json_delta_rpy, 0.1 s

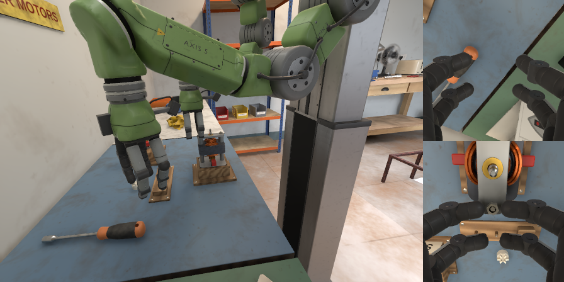R 314 16 961, 0 0 -100, -6 100 0, 14, tips 18 -15 130, 18 15 130, -18 14 129, -18 -13 129. L 412 274 981, 0 0 -100, -54 84 0, 45, tips 18 30 146, 18 -31 147, -18 -30 146, -18 30 147. Base. Camera 311 593 1174, -8 -93 -37, -99 11 -6

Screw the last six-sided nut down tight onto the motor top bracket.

{"right": {"position": {"x": -2.0, "y": 4.0, "z": 0.2}, "rotation": {"roll": 0.2, "pitch": -0.3, "yaw": 12.5}}}
